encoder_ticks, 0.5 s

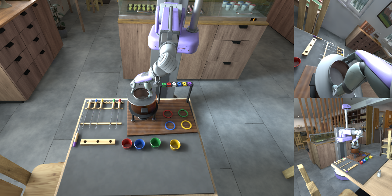R joints -4 89 67 -36 -98 103, 593 -71 250, 1 0 -100, -19 -98 0, 78, tips 15 2 122, 23 96 122, 6 95 123, -8 29 65, -17 31 57. Torso joints 697. Base. Camera 1182 55 841, -68 -11 -72, -19 98 3
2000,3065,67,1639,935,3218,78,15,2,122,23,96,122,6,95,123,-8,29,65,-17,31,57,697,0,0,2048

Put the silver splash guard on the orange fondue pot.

1995,3050,53,1651,917,3267,63,16,29,120,23,86,123,6,80,122,-8,29,64,-16,31,58,697,0,0,2048
